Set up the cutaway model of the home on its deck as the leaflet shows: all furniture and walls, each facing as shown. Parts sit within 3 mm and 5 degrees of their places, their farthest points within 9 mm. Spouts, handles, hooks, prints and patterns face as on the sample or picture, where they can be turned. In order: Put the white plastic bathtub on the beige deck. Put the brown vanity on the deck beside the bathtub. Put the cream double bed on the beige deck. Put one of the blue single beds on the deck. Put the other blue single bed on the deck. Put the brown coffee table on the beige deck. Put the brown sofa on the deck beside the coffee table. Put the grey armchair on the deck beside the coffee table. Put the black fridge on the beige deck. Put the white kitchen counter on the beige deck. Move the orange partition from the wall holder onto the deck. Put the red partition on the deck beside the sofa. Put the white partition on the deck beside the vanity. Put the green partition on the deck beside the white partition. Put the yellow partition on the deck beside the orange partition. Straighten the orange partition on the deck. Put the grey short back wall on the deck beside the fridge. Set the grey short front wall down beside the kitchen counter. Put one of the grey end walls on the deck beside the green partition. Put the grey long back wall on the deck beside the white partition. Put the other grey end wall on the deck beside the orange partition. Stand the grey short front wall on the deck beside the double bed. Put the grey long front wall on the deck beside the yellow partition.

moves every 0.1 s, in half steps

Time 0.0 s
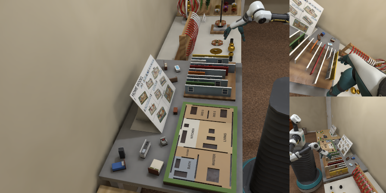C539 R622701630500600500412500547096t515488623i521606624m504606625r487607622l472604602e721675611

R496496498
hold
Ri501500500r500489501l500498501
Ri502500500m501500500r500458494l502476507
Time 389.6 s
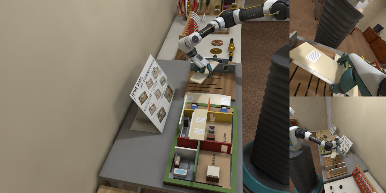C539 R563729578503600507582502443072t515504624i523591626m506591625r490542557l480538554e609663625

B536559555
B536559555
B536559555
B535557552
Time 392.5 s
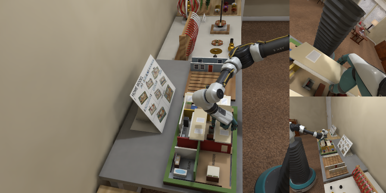C539 R569734472500600508597502474072t515504624i523591626m506591625r490542557l480538554e601669523

R502520499
R503524498502500499500
R503520498
R502514499
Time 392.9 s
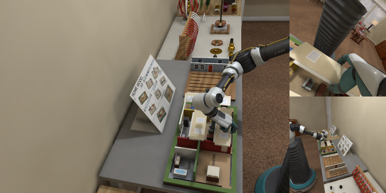C539 R569739472501600509597502474072t515504624i523591626m506591625r490542557l480538554e602674521

R503508501
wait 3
Rt501516500i500493501m500492500l500500501
Rt500499500i500499500m500499500l500500501
Rt500498500i500502500m500502500l501500500
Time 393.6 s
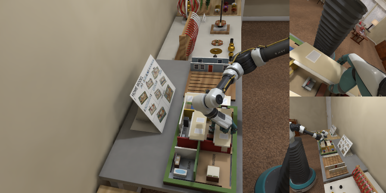C539 R569740472501600509597502474074t515503624i523591626m506591625r490542557l479538554e603675520

Rt500496500i500504500m500504500l501500500
Rt500493500i500508500m500507500r500500502l500500501
Ri500505500r500499504l500500503
Rt500497500i500501500m500503500
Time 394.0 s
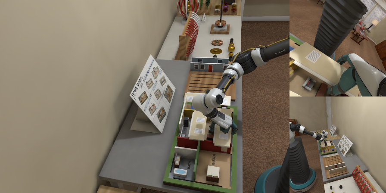C539 R569740472501600509597502474088t515495624i524599626m506598625r491541559l479538556e603675520

hold
R502494499t500501500r500500502l500500501
R502490499l500500501
R502482499r500500502l500500501
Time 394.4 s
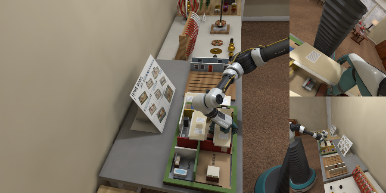C539 R569740472501600509597502474087t515496624i523598626m506598625r491541562l479538558e603675520

R503474501r499500502l500501501
R503470501
R503470501r500500502l500501501
R502478499r500500502
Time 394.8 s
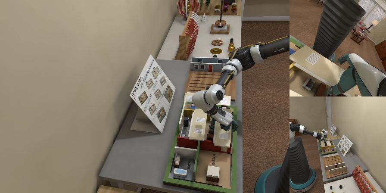C539 R569735472500600509597502474087t515496624i523598626m506598625r490541564l478539559e601670522

hold
hold
hold
hold
R502480496499500503500t500506500i500496500m500494500
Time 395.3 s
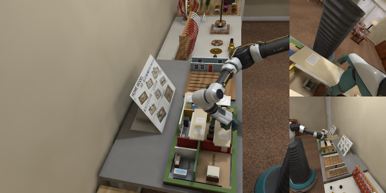C539 R569734472501600509597502474087t515496624i523598626m506598625r490541566l478539559e601669523

R502462489500500507500t500512500i500490500m500488500
R498452472503498518500t500511500i500490500m500488500
R494456456507498527500t500511500i500491500m500488500
R494470449508498536500t500511500i500491500m500488500
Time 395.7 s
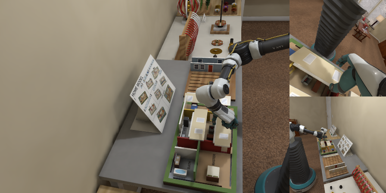C539 R567726467489599511596513475062t515509625i523586626m506585625r490541566l478539559e599665524

R496488452507498539500t500510500i500491500m500488500
R499496460508498540500t500509500i500490500m500488500
R500500468508498540500t500509500i500487500m500495500
R506500477507498541500t500508500i500493500m500495500
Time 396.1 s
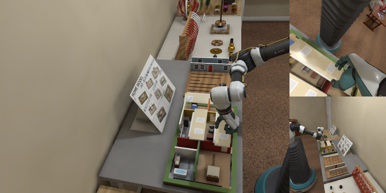C539 R565725459462591516589541478036t515521625i523573626m506570626r490541566l478539559e603675519

R511500485507498541500t500503500i500494500
R517500496508498540500i500497499m500499499
R522502504510498542500t500505499i500495499m500497499r500500499
R528502512510498542500t500502500i500500499m500499500r500499500
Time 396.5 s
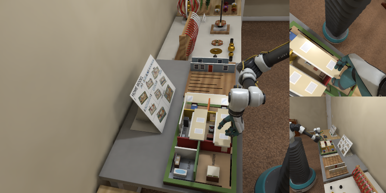C539 R567725458438576520574565482027t515525624i523566625m506568625r490541566l478539559e611687518

R534502520508498540500i500501500
R539502529508500540500r500500501
R547504536510500542500
R556510546510500542500
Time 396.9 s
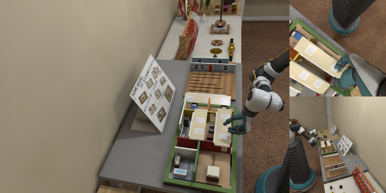C539 R574725463419554523553584486026t515526625i523567625m506567625r490540566l478539559e631701518

R561516553508500540500
R559540554509500538500
R553562548507500531500
R536568531506500520500
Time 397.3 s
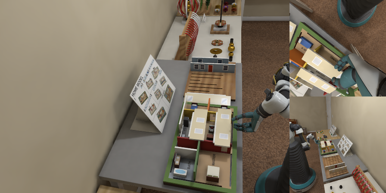C539 R585732474409532525530595491026t515526625i523567625m506567625r490540566l478539559e662709523

R516554513
R503532501
hold
hold
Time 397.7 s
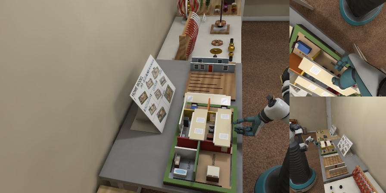C539 R587740476407528526527596493026t515526625i523567625m506567625r490540566l478539559e669709524

hold
hold
hold
hold
R498498494
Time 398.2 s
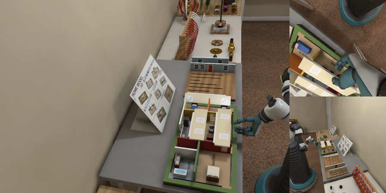C539 R587740476408528526527596492026t515526625i523567625m506567625r490540566l478539559e669709524

hold
hold
R501498497
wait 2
R493502500499500503500
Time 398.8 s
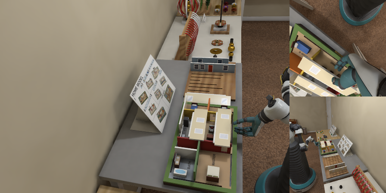C539 R587740476407528526527596492026t515526625i523567625m506567625r490540566l478539559e669709523

R485506503
R480506506
R479500505
R479498505
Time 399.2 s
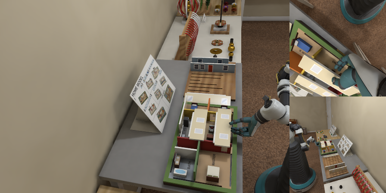C539 R583741477407527526526596492026t515526625i523567625m506567625r490540566l478539559e664707526

R480496502
R486498500
R492498498
R497498499
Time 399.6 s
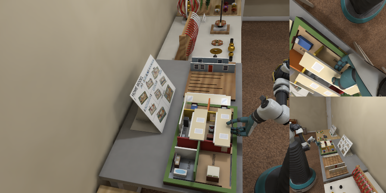C539 R580741478407527526526596492026t515526625i523567625m506567625r490540566l478539559e660706528

hold
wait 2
Rt500506500i500496500m500495500
hold
Rt500506500i500495500m500495500
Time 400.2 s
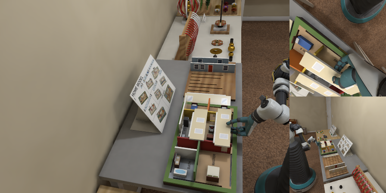C539 R580741478407527526526596492019t515530625i523564625m506563625r490540566l478539559e659706528

Rt500505500i500495500m500495500
Rt500505500i500495500m500495500
Rt500505500i500495500m500495500
Rt500504499i500498500m500498500
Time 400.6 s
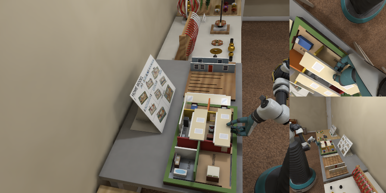C539 R580741478407527526526596492007t515536625i524558625m506558626r490540566l478539559e659706528

Rt501510496i499496498m500495497r500500498l501500499
Rt502517493i499493497m499492496r500500497l501500497
Rt501513495i499494498m499493497r500500497
Rt502517494i499492497m499491496r500500497l501500497
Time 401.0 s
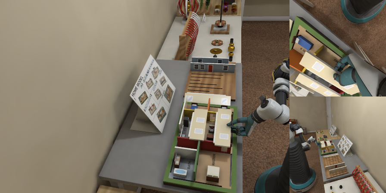C539 R580741478407527526526596492004t515539624i524557625m506557625r490540563l479539557e659706528

Rt502518492i498491496m500490495r500500497
Rt502519492r500500497l500500498
Rt503521492i498491497
Rt504524489
hold
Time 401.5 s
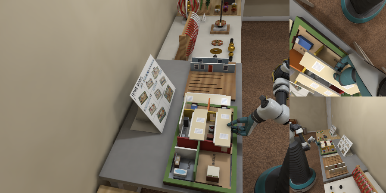C539 R580741478407527526526596492003t516539623i523557625m507557625r490540560l479539554e659706528

Rm498489495
hold
hold
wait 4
R501488497
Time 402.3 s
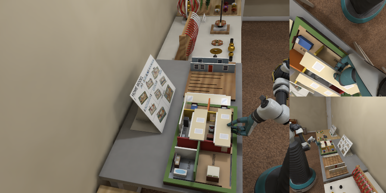C539 R580741478407527526526596492003t515540623i523557625m505557625r490540560l479539554e659706528

R501476497
R501466497
R501462497500502500500
R498454494499508496500
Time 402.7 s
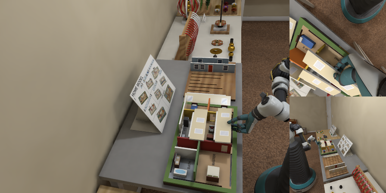C539 R580736478407527526526596492003t516540623i523558625m505557625r490540560l479539554e657705529

R493444490498514490500
R490452485493522483500
R488466479491528477500
R490476475490530475500
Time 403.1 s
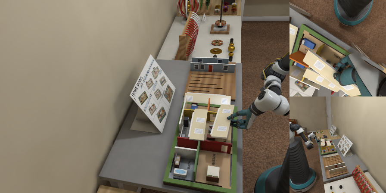C539 R578728476415539537535592484003t516540623i523558625m505557625r490540560l479539554e642703526

R491480472487530475500
R493482469486530476500
R495482465484530477500
R494484460482530478500
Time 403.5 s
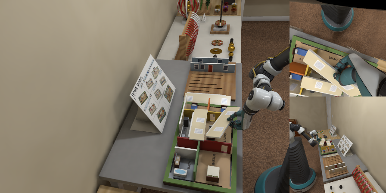C539 R577725471433556548545583467003t516540623i523558625m505557625r490540560l479539554e626697522

R494484456482530478500
R491484452481530479500
R492484450479530480500
R488484448479528483500
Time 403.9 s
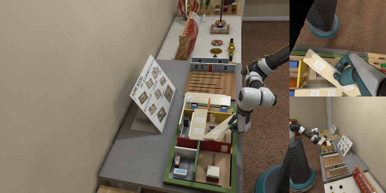C539 R576723462453571552547570446003t516540623i523558625m505557625r490540560l479539554e615691517

R487484446479528483500
R485484443477530484500
R481484440475530485500
R477484438475528488500
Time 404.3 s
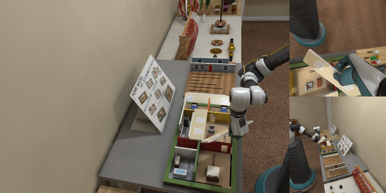C539 R573721451472583548541555427003t516540623i523558625m505557625r490540560l479539554e609688511

R472484439475528488500
R469486438473530489500
R466486441474530491500
R461484440473530492500
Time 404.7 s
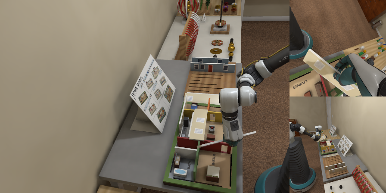C539 R567719438489593536527538411003t516540623i523558625m505557625r490540560l479539554e606686503

R456484440472528495500
R451484444472528498500
R448484446472528498500
R443484449473530499500
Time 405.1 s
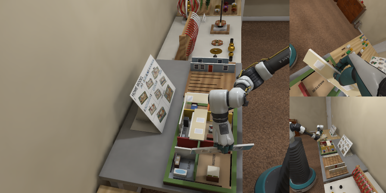C539 R557716425498598518509519402003t516540623i523558625m505557625r490540560l479539554e604685497

R440486452474530501500
R435486455472530502500
R432486457472530505500
R429492464472528505500
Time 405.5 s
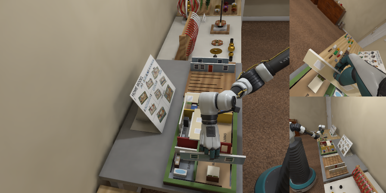C539 R543714415500600500487500401003t516540623i523558625m505557625r490540560l479539554e602683491

R433500471475526505500
R446512482480522506500
R466522490487514506500
R486518497
